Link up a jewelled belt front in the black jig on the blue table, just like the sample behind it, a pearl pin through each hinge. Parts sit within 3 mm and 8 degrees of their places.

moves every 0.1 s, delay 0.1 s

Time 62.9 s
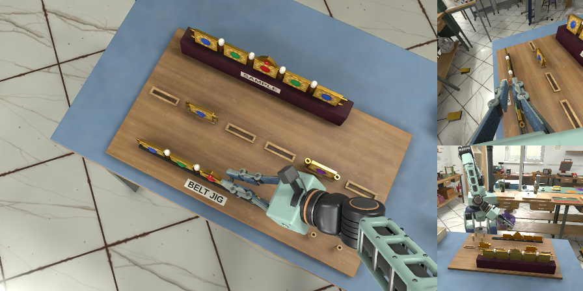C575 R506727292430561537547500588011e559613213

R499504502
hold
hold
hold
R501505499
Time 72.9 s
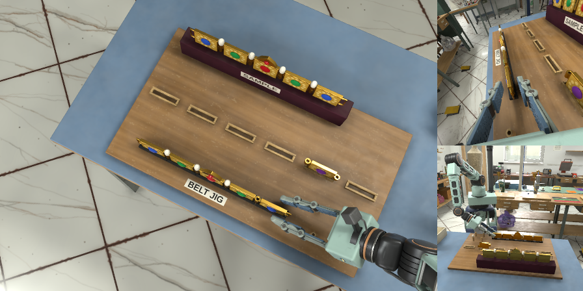C575 R535744277427557539547500588035e580626210

R502489499
R505484499
R513482498
R524484496499500499500
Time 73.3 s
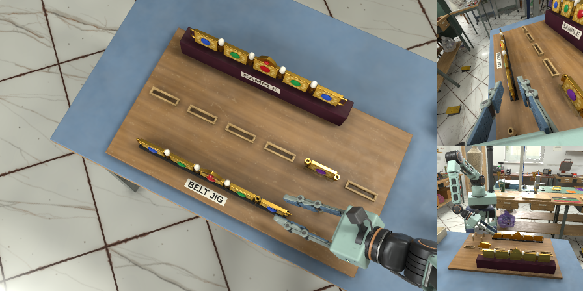C575 R537738276427557539547500588035e579622208

R535487494
R541489493499500499500
R545490493499500498500
R544491493499500498500
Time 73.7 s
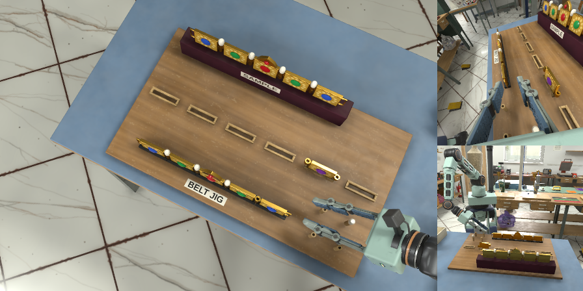C575 R552732273429559538547500588035e580618204

R540493494
R534497495499500499500
R523501496
R512504498
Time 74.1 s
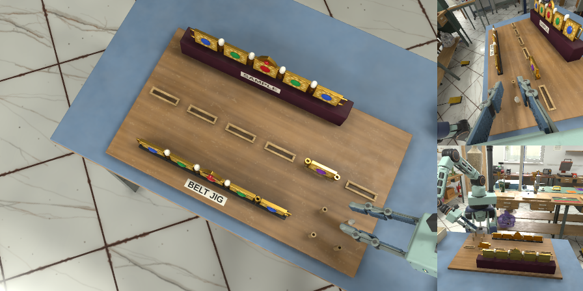C575 R569730270430561537547500588035e584618201

R505505499
hold
hold
hold
R500504501500500500496
